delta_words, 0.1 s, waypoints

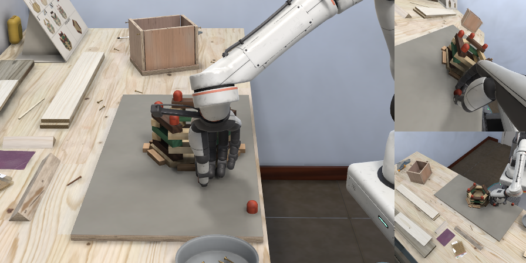R 8 700 1303, -1 100 0, 3 0 100, 15, tips 21 50 175, 30 88 178, 6 85 176, -18 83 173, -39 86 155. Base. Camera 736, 0 42 91, 100 1 0

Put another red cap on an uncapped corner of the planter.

R left 9 up 37 away 2 tipaway 0 close 15t501509497i499492498m500500500r500500500l500500500 B500501500
